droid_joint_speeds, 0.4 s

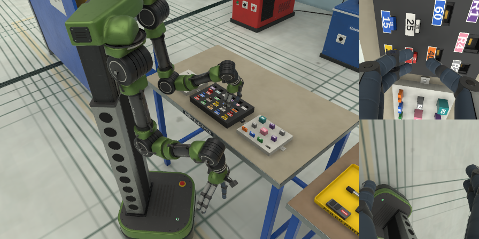R joints 31 -2 122 14 -110 98, 379 -446 77, -14 -44 -89, -57 -70 44, 126, tips 0 -75 146, 12 74 147, -12 74 147. L joints -19 1 119 -31 -101 -129, 457 138 83, -8 -7 -99, 72 69 -10, 19, tips 0 18 145, 12 -17 147, -12 -17 147. Torso joints 685. Base. Camera 394 -1098 1080, -13 74 -66, 99 11 -7

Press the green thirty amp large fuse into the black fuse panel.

[0.00, 0.00, 0.00, 0.00, 0.00, 0.00, 0.00, 0.000, 0.000, 0.000, 0.000, 0.000, 0.000, 0.000, 0.000, 0.000, -0.30, 0.50, -0.68, -0.07, 0.01, 0.33, 0.85, 0.000, 0.000, 0.000, 0.000, 0.000, 0.000, 0.000, 0.000, 0.000, 0.000, 0.000, 0.000, 0.000]
